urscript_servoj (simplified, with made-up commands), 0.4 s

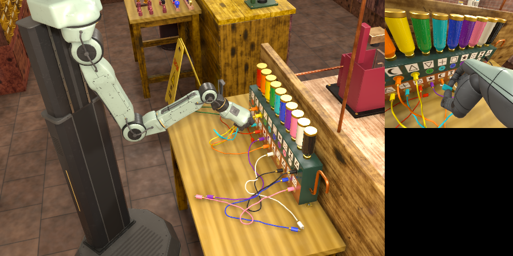R joints -49 10 105 -3 -76 48, 444 461 186, -17 41 -89, 98 18 -10, 1, tips 25 41 127, 24 68 131, 8 54 76, -14 52 67. Torso joints 742. Base. Camera 1251 -811 1331, -52 60 -61, 78 62 -6
servoj([-0.8550, 0.1775, 1.8371, -0.0590, -1.3346, 0.8450])
rq_move(252)
set_thumb([0.025, 0.041, 0.127])
set_index([0.024, 0.068, 0.131])
set_middle([0.008, 0.054, 0.076])
set_ring([-0.014, 0.052, 0.067])
set_torso([0.742])
set_base([0.000, 0.000, 0.0000])

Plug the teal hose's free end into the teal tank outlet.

servoj([-0.9310, 0.2515, 1.6862, -0.3067, -1.3315, 1.2261])
rq_move(255)
set_thumb([0.027, 0.060, 0.117])
set_index([0.029, 0.050, 0.119])
set_base([0.000, 0.000, 0.0003])
